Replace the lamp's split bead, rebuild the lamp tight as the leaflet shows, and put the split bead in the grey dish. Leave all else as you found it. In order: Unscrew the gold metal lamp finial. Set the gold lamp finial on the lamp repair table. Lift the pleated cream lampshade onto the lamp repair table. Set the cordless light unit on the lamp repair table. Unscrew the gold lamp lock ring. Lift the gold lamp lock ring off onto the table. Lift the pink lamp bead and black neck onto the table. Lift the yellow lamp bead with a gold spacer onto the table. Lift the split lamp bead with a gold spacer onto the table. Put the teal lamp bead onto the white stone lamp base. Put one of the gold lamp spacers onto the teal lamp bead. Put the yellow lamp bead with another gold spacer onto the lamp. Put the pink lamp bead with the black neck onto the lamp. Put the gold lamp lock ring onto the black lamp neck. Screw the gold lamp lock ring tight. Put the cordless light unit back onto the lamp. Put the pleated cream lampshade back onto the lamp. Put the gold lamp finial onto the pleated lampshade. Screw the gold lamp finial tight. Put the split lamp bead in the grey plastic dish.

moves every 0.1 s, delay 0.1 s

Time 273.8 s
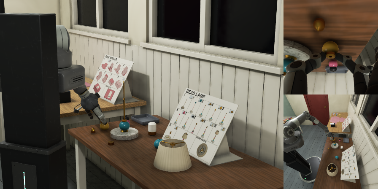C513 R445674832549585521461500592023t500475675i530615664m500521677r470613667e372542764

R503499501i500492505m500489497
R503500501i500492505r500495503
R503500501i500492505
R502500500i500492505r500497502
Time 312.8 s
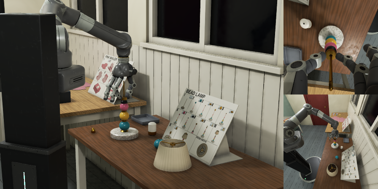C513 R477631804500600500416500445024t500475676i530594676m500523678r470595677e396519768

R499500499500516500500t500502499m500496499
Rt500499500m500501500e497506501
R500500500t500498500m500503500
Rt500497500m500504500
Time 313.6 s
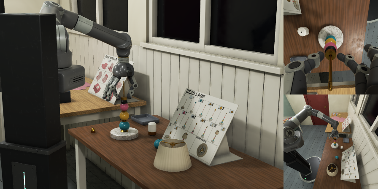C513 R477631804500600500407500463036t500469676i530603671m500529678r470606671e393524768

R500500500500489500500i500515491r500515489
R500500500500477500500i500512491r500510492
R501499499500462500500i500507494r500507494
R500500499500451500500i500507494
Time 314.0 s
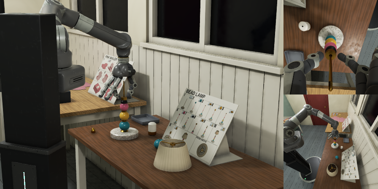C513 R477631804500600500420500440037t500469676i530617664m500529678r470621660e395521768

R500500500500448500500i500507494
R500499500500447500500r500501499
R500499500500447500500
R500499500500447500500
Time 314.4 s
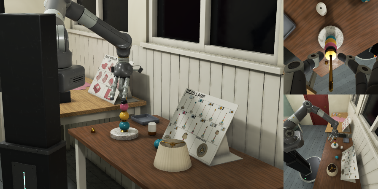C513 R477631804500600500500500400037t500469676i530624657m500529678r470624657e404509765

R500499500500447500500
R500500500500448500500e517484493
R500500500500447500500
R500500500500447500500
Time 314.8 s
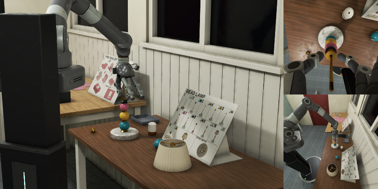C513 R477632804500600500566500425037t500469676i530625657m500529678r470624657e410503762

R500499500500448500500
R500499499500448500500
R500500500500447500500
R500500500500447501500
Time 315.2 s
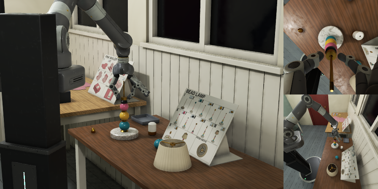C513 R477631804501600500600499499037t500469676i530625657m500529678r470624657e419496758

R501499500500448501500
R501499500500448500500e518493492
R500500499500447500500
R499500500500447500500
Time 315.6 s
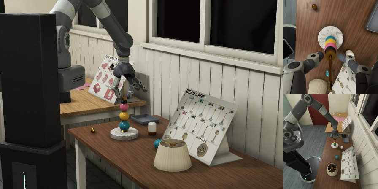C513 R477631804500600500568500574037t500469676i530625657m500529678r470624657e429492754

R500500500500448500500
R500500499500448500500
R500500500500448500500
R500500500500448500500
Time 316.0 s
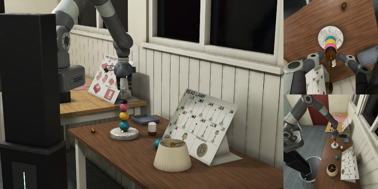C513 R477631804500600500491500600037t500469676i530625657m500529678r470624657e438489749

R501500500500447500500
R501500500500447500500
R500500500500448500500e516500492
R500500500499447500500
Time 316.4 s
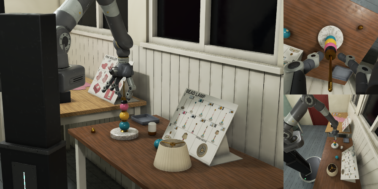C513 R477631804500600501420500560037t500469676i530625657m500529678r470624657e448488745

R499500500499447500500
R500500500500448500500
R500500499500448501500
R500500499500449501500
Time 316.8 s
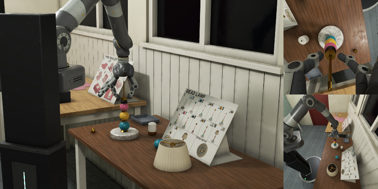C513 R477631804500600500404500472037t500469676i530625657m500529678r470624657e458490740

R501500500500458500500
R500500500500471500500t500505500m500495500
R499500500500486500500t500506500m500494500
R500500500
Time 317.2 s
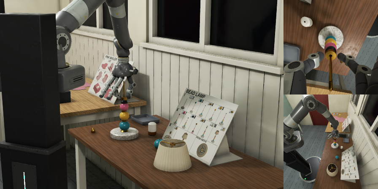C513 R477631804500600500427500432034t500470676i530625657m500528678r470624657e462491737

Rt500506500m500494500
Rt500502499m500497499
Rt500505498i500498502m500491497r500497503
Rt500509497i500494506m500486495r500493506
R500500500500502500500t500510496i500490508m500485494r500493506
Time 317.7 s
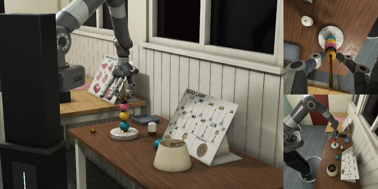C513 R477631804500600500427500431026t500474676i530624657m500524678r470624657e462491737

R500500500500511500500t500510497m500485495r500492506
R500499500500524500500t500510497i500492506r500492506
R500499500500538500500i500492505r500492506e486496507
R500500500500548500500i500492505r500492505
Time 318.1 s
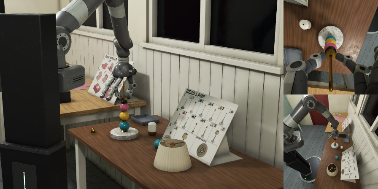C513 R477631804500600500416500446024t500475676i530615665m500523678r470615665e460490738

R500499500500552500500i500492505r500492505
R499499500500553500500i500492505r500492505
R499500499500554500500i500492505r500492505
R499500499500553500500i500493504r500492504
